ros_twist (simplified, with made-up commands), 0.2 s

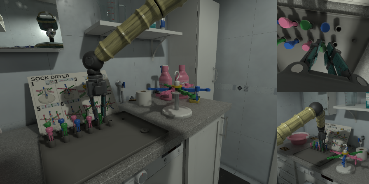R 888 -46 90, 1 0 -100, -27 -96 0, 20. Base. Camera 326 224 307, 71 -67 -22, -69 -72 -5

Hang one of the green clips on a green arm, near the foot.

twist: {linear: {x: 0.001, y: -0.001, z: 0.093}, angular: {x: 0.00, y: 0.00, z: 0.00}}
gripper: {position: 0.000}
cmd_vel: {linear: {x: 0.000, y: 0.000}, angular: {z: 0.00}}
